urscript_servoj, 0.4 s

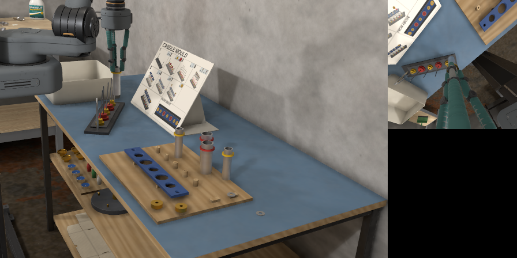R joints 32 -81 23 115 -13 49 39, 408 166 250, 1 0 -100, -3 -100 0, 24. Torso joints 868. Base. Camera -215 -1425 693, 48 80 -37, 87 -50 5
servoj([0.5509, -1.4114, 0.4016, 2.0079, -0.2263, 0.8466, 0.6759])
rq_move(207)
set_torso([0.868])
set_base([0.000, 0.000, 0.0000])

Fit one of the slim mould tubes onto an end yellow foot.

servoj([0.4233, -1.4471, 0.3846, 1.9492, -0.2444, 0.9356, 0.8067])
rq_move(224)
